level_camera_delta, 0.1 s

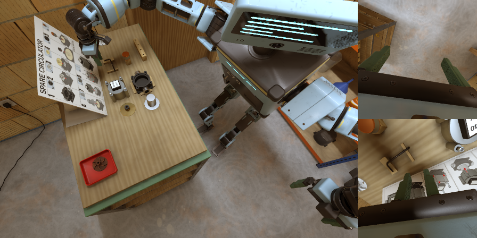R -365 701 625, 0 100 0, 11 0 -99, 27. L 417 607 2, 0 100 0, 59 0 -81, 110. Base. Camera 838, 2 91 41, 100 -3 0

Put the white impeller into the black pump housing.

R499501501500500500500 L499499502500500500500 B500485491
